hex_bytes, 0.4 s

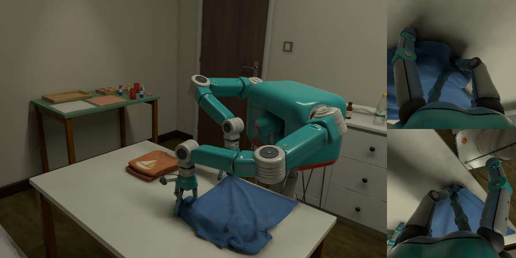R 178 622 1216, 0 100 0, 75 0 -66, 0, tips 0 -7 124, 75 0 122, 0 5 127, -75 0 122. L -8 645 999, 0 100 -1, -90 0 44, 1, tips 0 9 120, 77 0 121, 0 -6 118, -77 0 122. Base. Camera 655, 1 33 94, 100 -3 0

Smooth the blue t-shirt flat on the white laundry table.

800800800800800800FFF8008008008008008008008008008008008008008057C7800800800FFF8007EF7FD7F480080380081B7ED800800800800800800
